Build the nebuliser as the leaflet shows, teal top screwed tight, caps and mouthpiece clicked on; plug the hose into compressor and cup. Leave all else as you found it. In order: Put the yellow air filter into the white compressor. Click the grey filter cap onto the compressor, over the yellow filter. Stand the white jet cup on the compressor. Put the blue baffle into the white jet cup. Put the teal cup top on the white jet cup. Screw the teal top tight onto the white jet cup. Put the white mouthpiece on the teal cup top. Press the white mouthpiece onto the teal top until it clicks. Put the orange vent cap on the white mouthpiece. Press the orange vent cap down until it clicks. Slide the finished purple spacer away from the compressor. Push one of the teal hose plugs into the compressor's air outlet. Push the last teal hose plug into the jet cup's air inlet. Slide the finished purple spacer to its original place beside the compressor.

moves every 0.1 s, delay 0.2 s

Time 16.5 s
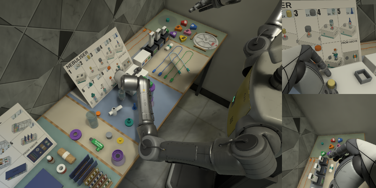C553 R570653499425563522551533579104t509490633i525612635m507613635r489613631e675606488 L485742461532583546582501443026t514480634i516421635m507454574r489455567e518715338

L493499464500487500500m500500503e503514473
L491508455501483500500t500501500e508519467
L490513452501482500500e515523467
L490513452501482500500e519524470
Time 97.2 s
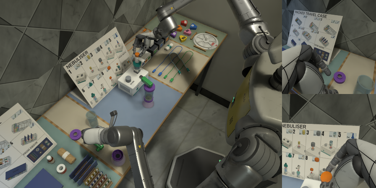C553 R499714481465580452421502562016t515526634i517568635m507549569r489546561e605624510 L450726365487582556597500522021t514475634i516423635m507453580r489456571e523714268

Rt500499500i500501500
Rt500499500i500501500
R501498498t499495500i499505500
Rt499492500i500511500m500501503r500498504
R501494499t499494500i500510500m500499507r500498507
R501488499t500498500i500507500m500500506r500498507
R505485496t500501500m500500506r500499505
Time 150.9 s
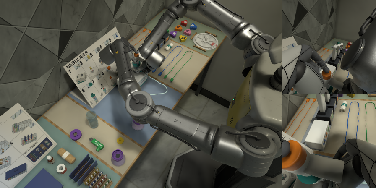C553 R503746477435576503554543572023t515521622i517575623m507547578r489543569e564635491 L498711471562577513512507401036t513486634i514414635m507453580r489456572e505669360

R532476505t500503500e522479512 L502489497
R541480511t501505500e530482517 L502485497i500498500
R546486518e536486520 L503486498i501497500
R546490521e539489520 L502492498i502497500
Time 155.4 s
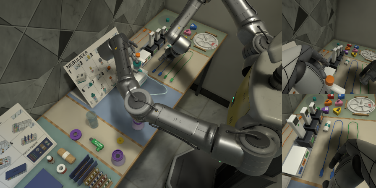C553 R536733490436576503555543572017t516527622i517574623m507546580r489543571e596623507 L497706471562577512512506401097t509508634i524390636m506398635r489456572e504665359

hold
L501498497
L501497490500497500500
L501495481500494499500
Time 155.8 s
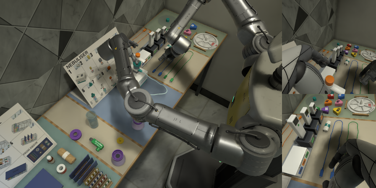C553 R536733490436576503555543572017t516527622i517574623m507546580r489543571e596623507 L497705471562577512512506401103t509510633i525388635m507387635r489456572e504665359

L500492465501490498500
L501491453501486497500e474493434
L502491447501485496500
L503493447500485496500
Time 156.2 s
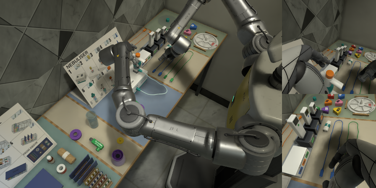C553 R536733490436576503555543572017t516527622i517574623m507546580r489543571e596623507 L497703458561576522527506404103t509510633i526388635m507387635r489456572e494664336

L503496452500485496500
L503497456501484495500
L503499455502483495500
L504500451502484495500
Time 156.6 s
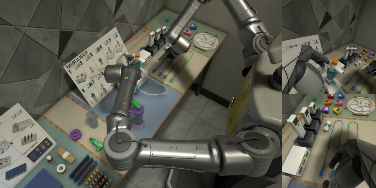C553 R536733490436576503555543572017t516527622i517574623m507546580r489543571e596623507 L498701438558572538550505413103t509510633i526388635m507387635r489456572e490656308

L505503450502484495500
L504507451502483496500
L503513455502483496500
L502519459502483496500
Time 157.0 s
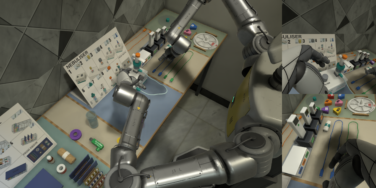C553 R536733489436576503554543572017t516527622i517574623m507546580r489543571e596623507 L499702417550568554570504429103t509510633i526388635m507387635r489456572e495669283

L502526462503483496500
L502531464503483497500
L502537467503483497500
L502542470503482497500
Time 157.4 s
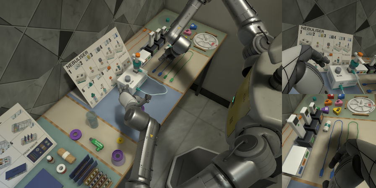C553 R536733489436576503555543572017t516527622i517574623m507546580r489543571e596623507 L499712401538563568586503449103t509510633i526387635m507387635r489456572e509690265

L502544473503482497500
L502542475503483498500e550547488
L501533480502487498500e540533492
L500522487501492499500
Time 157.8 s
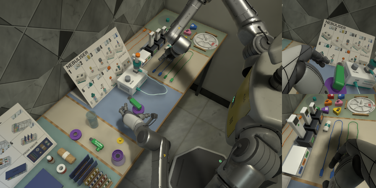C553 R536733489436576503555543572017t516527622i517574623m507546580r489543571e596624507 L500729389521558578596501473103t509510633i526387635m507387635r489456572e530713257

L499512494500496500500
hold
hold
hold
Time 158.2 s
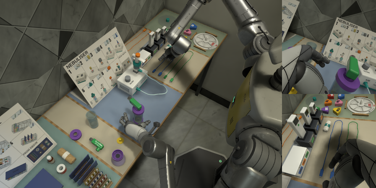C553 R536733489436576504555543572017t516527622i517574623m507546580r489543571e596624507 L499735386516557580598501480103t509510633i526388635m507387635r489456572e538718256

hold
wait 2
L500500500
hold
L501499500
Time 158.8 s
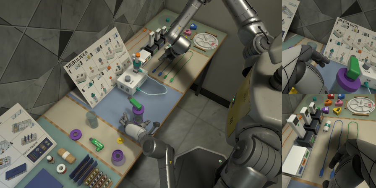C553 R536733489436576504555543572017t516527622i517574623m507546580r489543571e596624507 L499735386516558580598501480103t509510633i526388635m507387635r489456572e538719256

hold
hold
L502504505t501495501i500505501m500504500
L503509512t501493501i500507501m500505500
L505512518500499499500m500505500
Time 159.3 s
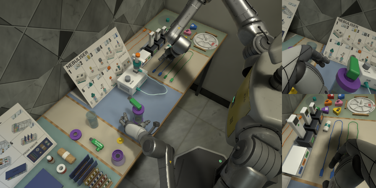C553 R536733489436576504555543572017t516527622i517574623m507546580r489543571e596624507 L499736387516558580598501480103t509509633i525389635m507388635r489456572e538720257

L506513520t501496500i500504500m500505500
L505512518t501497500i500503500m500505500
L503510514t501496500i500503500m500505500
L502505508t501496500i500503500m500505500
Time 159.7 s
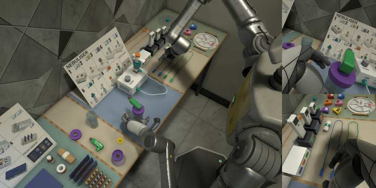C553 R536733490436576504555543572017t516527622i517574623m507546580r489543571e596624507 L501741395516558580598500481089t510502634i525397636m507395635r489456572e540727265

Lt501496500i500503500m500505500
Lt501496500i500503500m500505500
Lt501496500i500503500m500505500
Lt501496500i500503500m500505500
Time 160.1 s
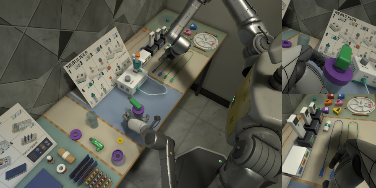C553 R536733489436576504555543572017t516527622i517574623m507546580r489543571e596624507 L501743398516558580598500481079t511496634i525400636m507401635r489456572e540728268

Lt501496500i500503500m500505500
Lt501496500i500503500m500505500
Lt501496500i500503500m500505500
Lt501496500i500503500m500505500
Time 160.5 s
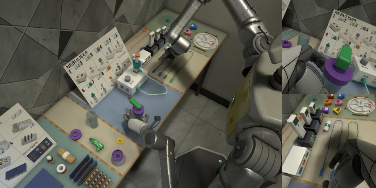C553 R536733490436576504555543572017t516527622i517574623m507546580r489543571e596624507 L501743398516558580598500481069t512491634i525404636m506408635r489456572e540728268

Lt501496500i500503500m500505500
Lt501496500i500503500m500505500
Lt501496500i500503500m500505500
Lt501496500i500503500m500505500
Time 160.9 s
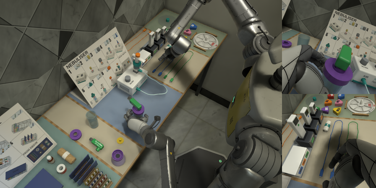C553 R536733489436576504555543572017t516527622i517574623m507546580r489543571e596624507 L501743398516558580598500481058t513486634i525408636m506415635r489456572e540728268

Lt501496500i500504500m500501500
Lt501496500i500504500m500499500
Lt500501500i500504500
Li500505500
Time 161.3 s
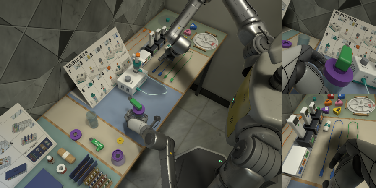C553 R536733489436576504555543572017t516527622i517574623m507546580r489543571e596624507 L501743398516558580598500481052t513483634i525412636m506416636r489456572e540728268

Li500505500
Li500506500
Li500503500
Lt500493499i500503499m500503499r500500499
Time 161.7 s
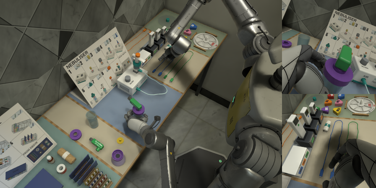C553 R536733489436576504555543572017t516527622i517574623m507546580r489543571e596624507 L501743398516558580598500481051t513484634i525418636m506416636r489456572e540728268

Lt501486499i500506499m500507499r500500497
L502495499t501482497i499508498m500508498
L502491502t501484497i499509498r500500497e493496502
L505491512t501483497i499512498m500509498r500500497e492501512
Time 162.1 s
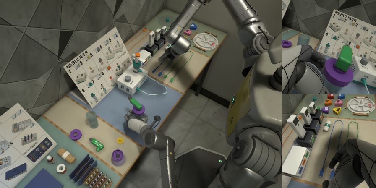C553 R536733489436576504555543572017t516527622i517574623m507546580r489543571e596624507 L502742398516557580598500481046t513481634i525419635m507418635r489456569e540728268

L509495522t501483497r500500497e494508523
L512497530t501483497i499511498r500500497e496512530
L514497533t501482497m500508498r500499497e498513535
L515498534t501482497r500499497e500513536
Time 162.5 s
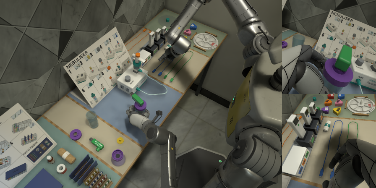C553 R536733489436576504555543572017t516527622i517574623m507546580r489543571e596623507 L505740407516558580598500481046t513481634i526419635m507419635r489456565e538731276

L514499533t501482497r500499497e500511536
L514499533501500500500t501482497r500499497e501510535
L514499532t501482497e502508534
L512501527t501482497r500499499
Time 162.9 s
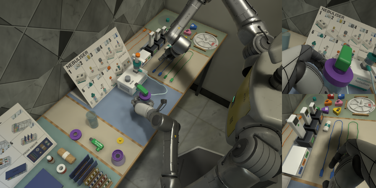C553 R536733490436576504555543572017t516527622i517574623m507546580r489543571e596624507 L511740424516557581598500481046t513482634i525419635m507419635r489455561e538736292

L509503520t501482497
L505505510t501482497
L502506502t501482497
L501504498t501482497
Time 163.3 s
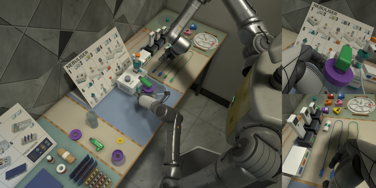C553 R536733490436576503555543572017t516527622i517574623m507546580r489543571e596623507 L515742432516557581598500481046t513482634i525419635m507419635r489454560e540739302

Lt501482497
Lt500482497
Lt500482497
Rt500498500i500502500 Lt500487498i499508499m500506499
